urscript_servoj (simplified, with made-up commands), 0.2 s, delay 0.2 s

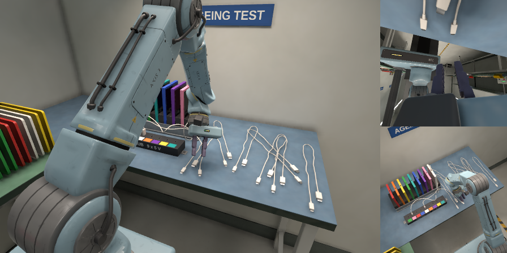R joints 7 42 7 103 -39 87 -48, 462 -45 888, -60 -14 -79, 46 -86 -19, 20. Torso joints 496. Camera -77 -248 1271, 82 34 -45, 38 -92 0
servoj([0.1237, 0.7385, 0.1300, 1.7992, -0.6811, 1.5107, -0.8457])
rq_move(185)
set_torso([0.496])

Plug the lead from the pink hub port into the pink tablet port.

servoj([0.0186, 0.9969, -0.0072, 1.4375, -0.8587, 1.9710, -0.8598])
